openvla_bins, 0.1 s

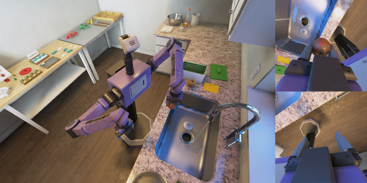R -74 262 814, 7 64 76, -68 60 -44, 94. L 239 91 880, 7 64 76, -97 -12 19, 56. Base. Camera 1945, -7 -64 -76

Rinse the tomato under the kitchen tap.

128 128 128 128 128 128 255 128 128 128 128 128 128 139 128 128 128
